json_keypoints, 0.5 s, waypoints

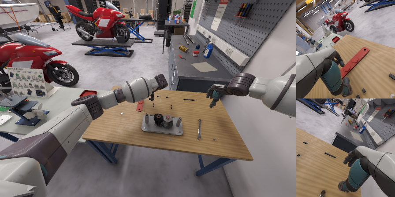R 692 -365 179, 0 -1 -100, 98 -17 1, 68, tips 21 13 153, 34 102 155, 9 102 154. L 762 102 66, 0 -1 -100, -26 -96 1, 27, tips 24 -25 133, 25 -92 135, 9 -54 93. Base. Camera 157 10 670, 71 9 -70, 12 -99 0
{"right": {"points": [691.6, -363.8, 298.9, 648.6, -357.3, 178.6, 735.6, -372.6, 179.2], "thumb": [21.1, 13.2, 153.3], "index": [34.2, 101.7, 154.7], "middle": [9.2, 102.3, 154.4]}, "left": {"points": [761.7, 102.3, 185.9, 755.3, 78.6, 66.1, 767.8, 124.4, 65.8], "thumb": [24.2, -25.1, 132.9], "index": [24.6, -91.8, 134.6], "middle": [9.0, -54.3, 92.8]}, "base": [0.0, 0.0, 0.000]}

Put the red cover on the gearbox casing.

{"right": {"points": [691.6, -363.5, 298.6, 648.3, -356.9, 178.3, 735.9, -372.2, 178.8], "thumb": [21.2, 13.1, 153.3], "index": [34.2, 101.9, 154.7], "middle": [9.1, 102.4, 154.5]}, "left": {"points": [800.5, 155.6, 147.8, 802.1, 131.6, 27.8, 801.3, 179.2, 27.7], "thumb": [24.2, -24.9, 132.9], "index": [24.6, -91.9, 134.6], "middle": [9.0, -54.3, 93.0]}, "base": [-0.1, -0.1, 0.000]}
